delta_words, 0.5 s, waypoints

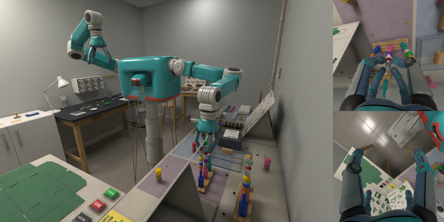R -365 -22 917, 0 100 0, 85 0 -53, 126, tips 0 -73 123, 72 0 123, 0 72 123, -72 0 123. L 147 337 565, -4 100 -5, -8 4 100, 22, tips 0 18 123, 17 0 123, 0 -17 123, -17 0 123. Base. Camera 496, -1 29 96, 100 5 0

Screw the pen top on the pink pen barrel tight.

R right 0 L right 1 tipaway 2 ccw 58 tipleft 3 close 1t500499499i499500499m500500500r501500500 B499500500
